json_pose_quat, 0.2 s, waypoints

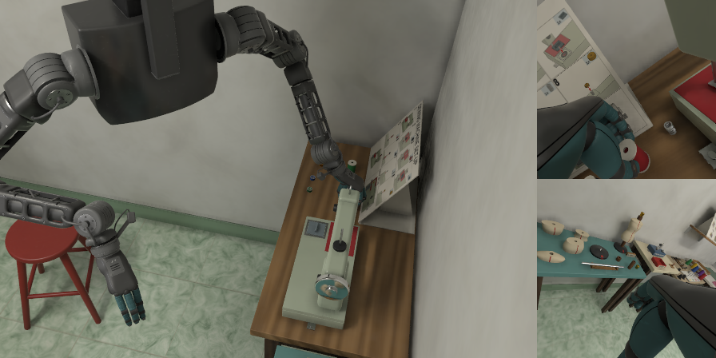R 373 -258 269, 0 0 -100, 100 -1 0, 96, tips 15 -12 123, 21 106 124, 4 106 125, -13 107 122. L 226 557 48, 1 0 -100, -71 -71 -1, 25, tips 15 -26 124, 24 -65 125, 6 -67 125, -10 -41 62. Base. Camera 1165 -375 1355, -62 39 -68, 52 85 2
{"right": {"position": [0.373, -0.258, 0.269], "rotation": [0.001, -0.709, -0.705, 0.000], "gripper": 0.096, "thumb": [0.015, -0.012, 0.123], "index": [0.021, 0.106, 0.124], "middle": [0.004, 0.106, 0.125], "ring": [-0.013, 0.107, 0.122]}, "left": {"position": [0.226, 0.557, 0.048], "rotation": [0.003, -0.924, 0.383, -0.003], "gripper": 0.025, "thumb": [0.015, -0.026, 0.124], "index": [0.024, -0.065, 0.125], "middle": [0.006, -0.067, 0.125], "ring": [-0.010, -0.041, 0.062]}, "base": [0.000, 0.000, 0.000]}

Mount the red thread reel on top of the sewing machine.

{"left": {"position": [0.227, 0.558, 0.054], "gripper": 0.009, "thumb": [0.016, -0.039, 0.121], "index": [0.023, -0.059, 0.124], "middle": [0.006, -0.061, 0.123], "ring": [-0.010, -0.041, 0.059]}}
